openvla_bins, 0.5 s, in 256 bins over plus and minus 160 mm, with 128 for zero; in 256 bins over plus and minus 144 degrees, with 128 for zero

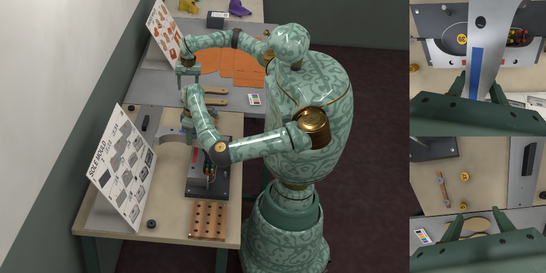R -77 -225 2078, -3 79 61, -100 -1 -5, 65. L -53 7 1845, -4 79 61, -33 57 -76, 48. Base. Camera 1262, 4 -79 -61

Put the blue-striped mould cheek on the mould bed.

128 128 128 128 128 128 151 144 126 130 127 140 137 88 128 128 128
